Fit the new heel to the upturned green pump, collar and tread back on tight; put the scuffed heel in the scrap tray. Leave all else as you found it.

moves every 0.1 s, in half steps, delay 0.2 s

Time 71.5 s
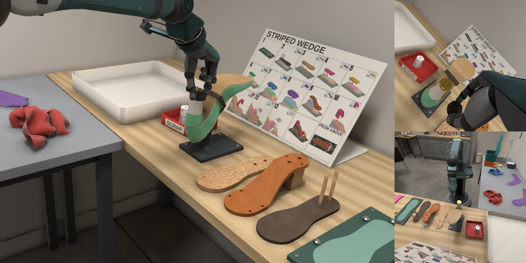C526 R508581472500600500569500573015t515525624i515565625m507544563e430526384

R493516542t501507499i501493498
R495528522t501508499i501491498
R498528509t501507499i501493498
R502518504501500498500
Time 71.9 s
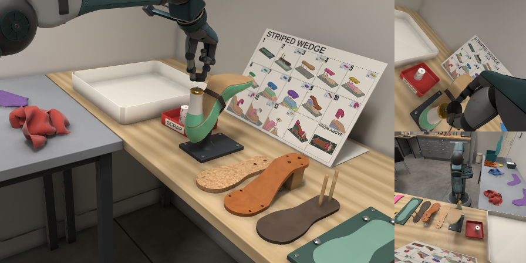C526 R507578484500600499565501576015t516525624i515565625m507545563e434534393

R502510504
R497502503
R494500498
R497502495
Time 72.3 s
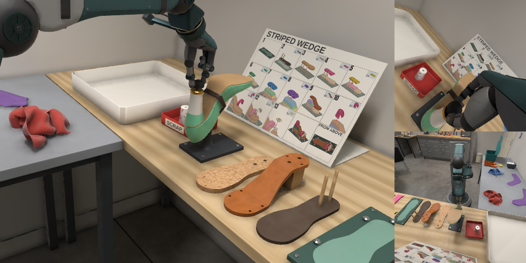C526 R507581485500600500565500576015t516525624i515565625m507545563e434534393

R500502494
R505502497
R506502500
R505500504
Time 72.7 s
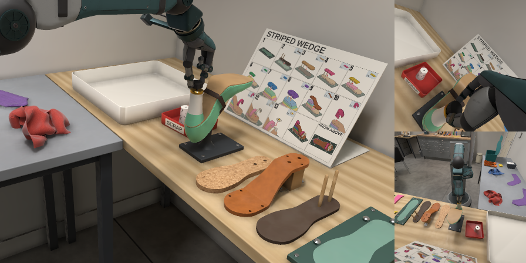C526 R506581485500600500565500576015t516525624i515565625m507545563e433533393

R500500506
Rt500509498
R498502499t500511497i501492498
Rt500513497i501491498
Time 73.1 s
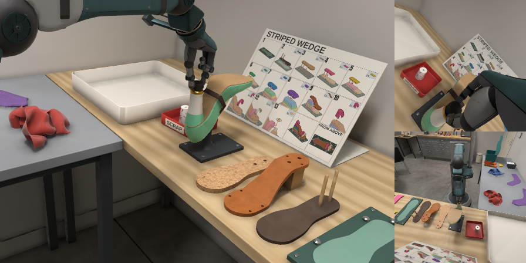C526 R507582485500600500565500576016t516524625i515564625m507545563e434534393

Rt500510498i501492498m500500499
Rt500508498i501493498
Rt500507499i501494499
Rt500505499i501495499
Rt500502500i500498500
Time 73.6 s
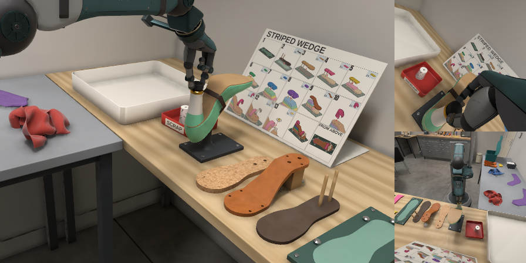C526 R507582485500600500565500576016t516524624i515565625m507545563e433533393

Rt500499500i500501500
Rt500497500i500503500
Rt500497500i500504500
hold
Rt500501500i500503500m500499503
Rt500501500i500502500m500499506
R496500502i500502500
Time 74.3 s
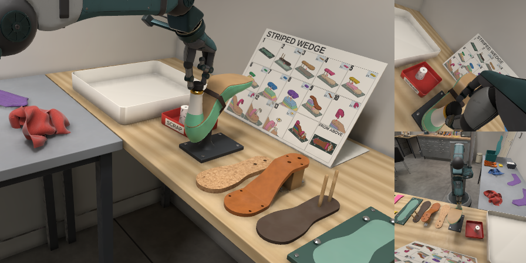C526 R507582485500600500565500576021t516521625i515569626m507545563e433534393

R485502511500496500500m500500506
R473502516500494500500m500500506
R466502497t499500500
R468500473
